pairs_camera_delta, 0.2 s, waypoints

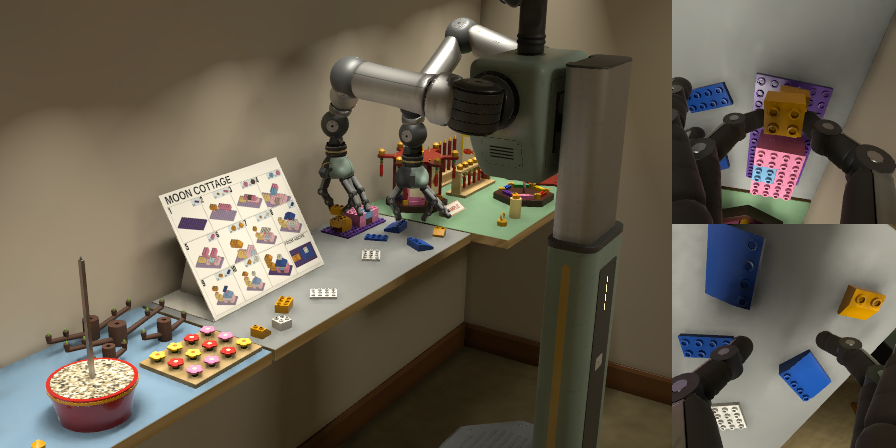R 210 -24 2459, 1 95 32, 100 1 -7, 53, tips 0 -36 145, 23 99 132, 0 35 146, -23 101 131. L 8 -49 2460, 4 96 28, -86 -10 49, 24, tips 0 22 144, 23 -80 145, 0 -20 146, -23 -78 145. Base. Camera 1603, 0 -95 -32

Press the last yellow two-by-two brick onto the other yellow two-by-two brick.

R: position x=+0 y=+0 z=+0 grip=+1 thumb thumb_x=+0 thumb_y=-1 thumb_z=+0 index index_x=+0 index_y=+4 index_z=-4 middle middle_x=+0 middle_y=+0 middle_z=+0 ring ring_x=+0 ring_y=+3 ring_z=-2 | L: position x=-1 y=+1 z=+13 rotation rx=+0.4 ry=+5.7 rz=+1.9 grip=-15 thumb thumb_x=+0 thumb_y=-31 thumb_z=-16 index index_x=+0 index_y=+0 index_z=+0 middle middle_x=+0 middle_y=+46 middle_z=-29 ring ring_x=+0 ring_y=+0 ring_z=+0 | base forward=+0 left=+0 turn_left=+0.0
